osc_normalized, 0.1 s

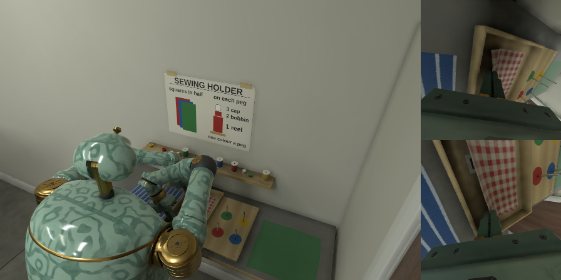R 385 -18 833, 0 -51 -86, 0 -86 51, 2. L 553 -13 830, 0 -49 -87, 1 -87 49, 2. Base. Camera -267 -500 1749, 76 36 -53, 43 -90 1

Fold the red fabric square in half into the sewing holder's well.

[0.002, 0.002, -0.003, 0.000, 0.000, 0.000, 0.74, 0.000, 0.000, 0.000, 0.001, 0.004, -0.002, 0.74, 0.000, 0.000, 0.000]
